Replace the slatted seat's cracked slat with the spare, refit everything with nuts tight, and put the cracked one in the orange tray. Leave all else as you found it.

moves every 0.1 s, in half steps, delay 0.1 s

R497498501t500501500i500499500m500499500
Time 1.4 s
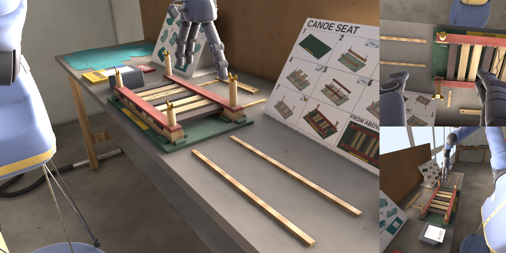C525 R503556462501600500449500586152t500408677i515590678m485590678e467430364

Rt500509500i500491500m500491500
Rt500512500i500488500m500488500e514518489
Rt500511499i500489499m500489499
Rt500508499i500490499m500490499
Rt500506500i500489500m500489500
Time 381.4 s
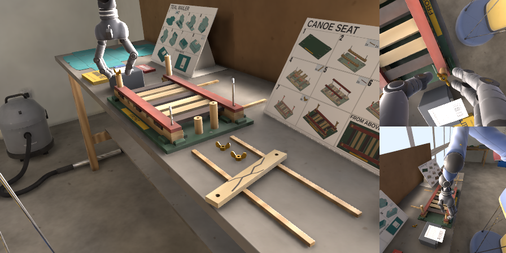C525 R430575535500600500400500490043t500466677i515531678m485532678e472440447

hold
R498498499500462500500t500502500i500498500m500499500
R496496500500420500500t500505500i500495500m500496500
R496496500500398500500t500505500i500495500e473470506
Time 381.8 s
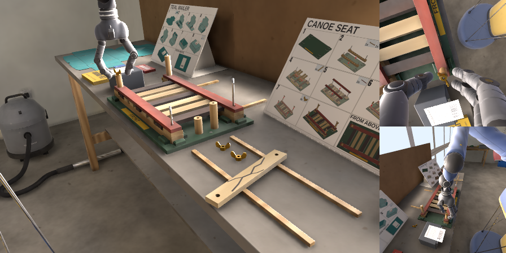C525 R430575535500600500405499469041t500467677i515531678m485532678e470438447

R496498500500396500500t500505500i500495500m500496500
R497498501502424501500t500505500i500495500m500496500
R500498500502466501500t500505500i500495500m500496500
R500498500t500505500i500495500m500496500
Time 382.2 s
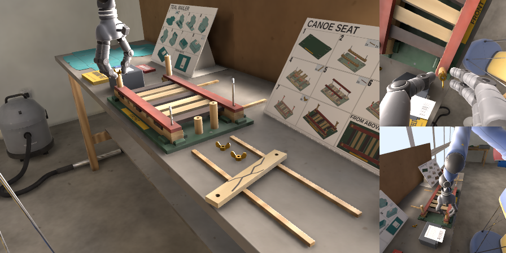C525 R430575536500600500440500420029t500474677i515524678m485526678e466434448

Rt500505500i500495500m500496500
Rt500505500i500495500m500496500
Rt500505500i500495500m500496500
Rt500505500i500495500m500496500
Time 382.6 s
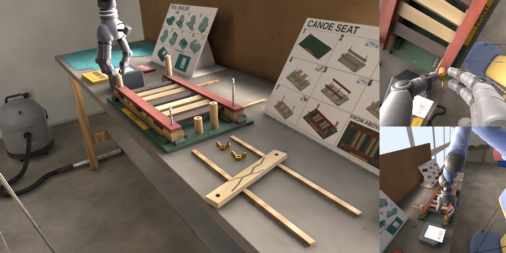C525 R430575536500600500440500420017t500480677i515518678m485522678e466434448

Rt500505500i500495500m500496500
Rt500500499i500495500m500496501
Rt500499500i500495500m500496501
Ri500494500m500495500
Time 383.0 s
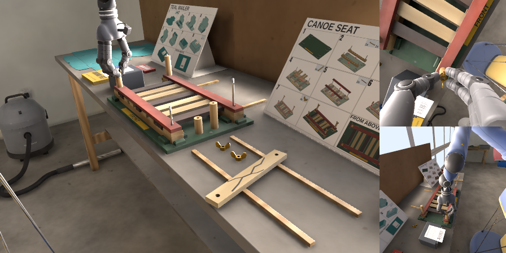C525 R430575536500600500440500420010t500482677i515513678m485517678e466434448

Ri500500499m500494500
R497498501498530499500m500494499e506508502
R497500501498572499500t500502499i500497499m500499499
R497500501499598497500t500510496i500491497m500495497e527532498
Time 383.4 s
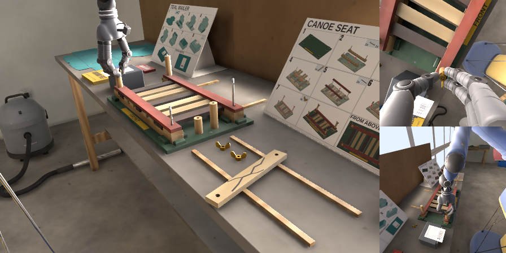C525 R430575535500600499429499429008t500481677i515512678m485513679e468435448

R499500502501604498500t500516493i500486495m500488495
R497498501500604500500t500519492i500486494m500483493e525534498
R497498501498604499500t500517492
R497498503498604499500m500482493
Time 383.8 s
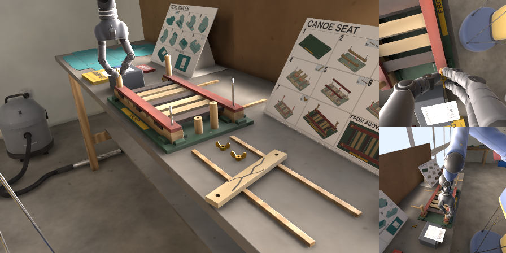C525 R430575535500600500400500496003t500485676i515507677m485514678e473442447

R497498503499602497500e522536499
R498498504501600498500e518530499
R497498503500600500500
R498498504500602500500e520534500
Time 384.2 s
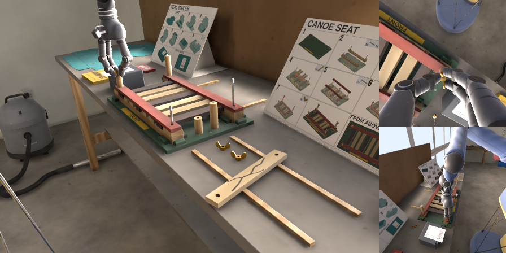C525 R430575535500600500418500557003t500485676i515507677m485513678e476447447

R499500502498602499500
R499498502499598497500
R499498502499568497500e511520500
R499498502500530500500
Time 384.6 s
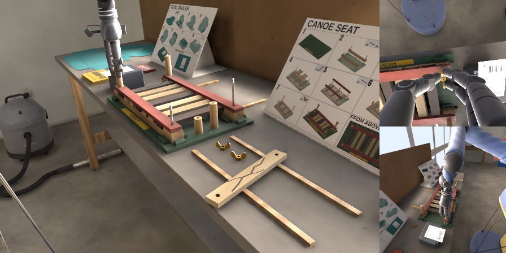C525 R430575535500600500483500598003t500485676i515507677m485513678e481455447

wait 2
Rt500510496i500494498m500489496
Rt500502499i500499499m500498499
Rt500499500i500501500m500501500
Rt500498500i500503500m500503500
Rt500497500i500504500m500503500
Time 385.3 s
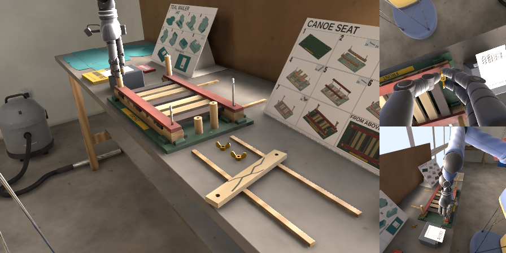C525 R430575535499600500489500599005t500483676i515508677m485514679e481455446

R500500500501492498500t500494500i500510501m500507500
R499500502501458498500t500484500i500518501m500514500
R497498501500422500500t500483500i500524500m500515499e486478503
R496496500500402500500t500491500i500516500m500510499
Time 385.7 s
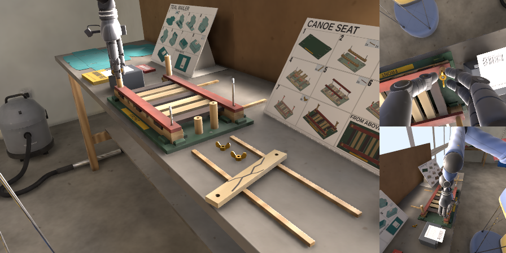C525 R430576535500600500477500597022t500475676i515517678m485522679e480454446

R496496500500398500500i500507500e484472502
R497498501500400500500i500501501e484470502
R497498501500398500500t500501500
R497500501500398500500e482470501
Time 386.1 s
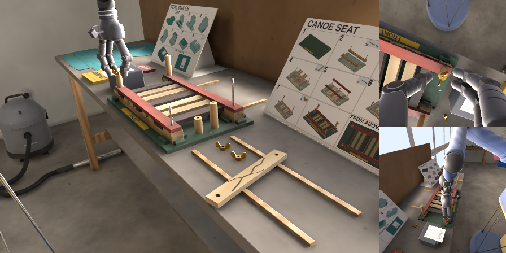C525 R430575535500600500414500552044t500466676i515532678m485532678e475446447

R497498501499398502500
R498498499499400502500e480470500
R498496499502398501500
R497498501502398501500e478470501
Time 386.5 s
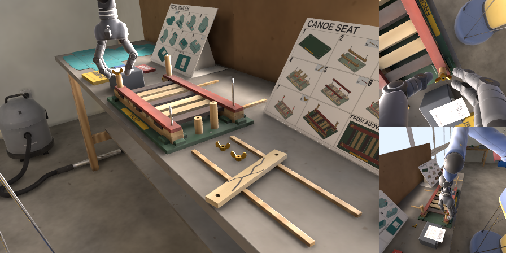C525 R430575535500600499402500481043t500466676i515532678m485532678e471439447

R497498501502400501500
R497498501500400500500e475472507
R498498499500406500500
R496498500500438500500
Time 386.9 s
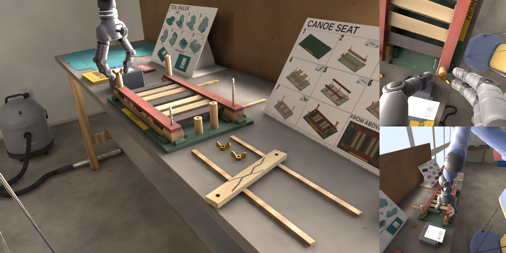C525 R430575536500600500433500426043t500466676i515532678m485532678e467434448

hold
hold
hold
R497498501500458500500t500505500i500495500m500496500e486486503
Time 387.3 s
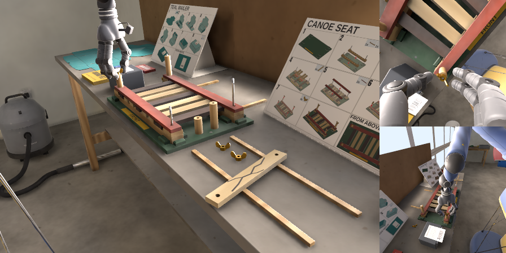C525 R430575535500600499455500411043t500466676i515532678m485532678e465432448

R497498501502416501500
R497496501502396501500t500505500i500494500m500496500e469468506
R498498499500398500500t500505500i500494500m500496500
R498498499500428500500t500505500i500495500m500496500
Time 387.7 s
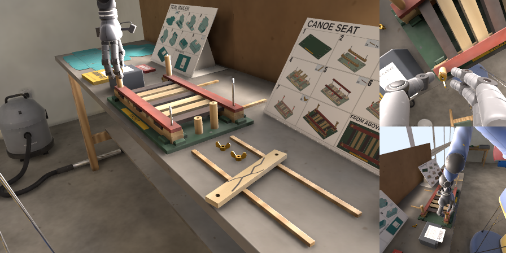C525 R430575536500600500511500401033t500472676i515527678m485528678e458425450

R497498501500468500500t500505500i500494500m500496500
Rt500504500i500494500m500496500
Rt500504500i500494499m500496500
Rt500504500i500494499m500496500
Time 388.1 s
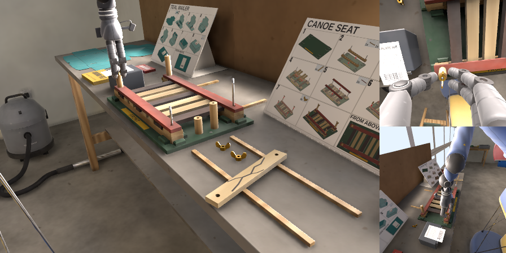C525 R430575536500600500533500406023t500477676i515521678m485524678e457424450

Rt500504500i500495500m500496500
Rt500504500i500496500m500496500
Rt500504500i500496500m500496500
Rt500499500i500495500m500496500
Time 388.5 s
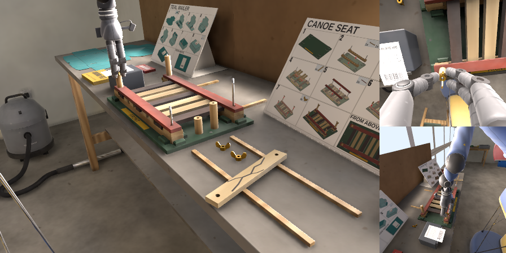C525 R430575536500600500533500406012t500482677i515514678m485518678e457424450

Rm500496500
Ri500495500m500496500
R498498499500502500500i500501500m500496500
R497498501500532500500i500501500m500496500
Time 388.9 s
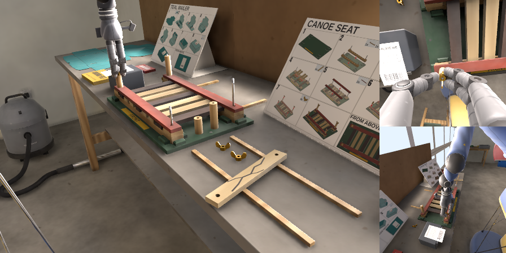C525 R430575535500600500533500406009t500480677i515510678m485514678e457424450

R497500501500572500500m500496500e523524497
R497500501500594500500m500499500
R497498501498600499500t500506498i500495498m500495498
R497498501498602499500t500513495i500490496m500489495e531536498
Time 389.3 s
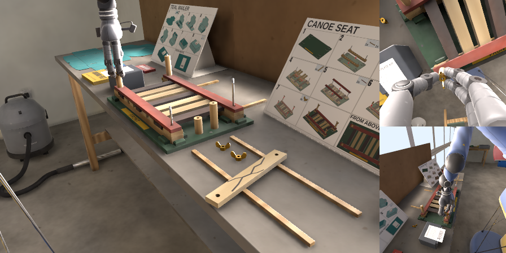C525 R430575535500600500483500401010t500480677i515511678m485514679e463430448

R497498503499602497500t500519492i500485494m500484493
R497498503499600497500t500516493m500483492
R497498503498600499500m500482492e529536497
R497498503500602500500
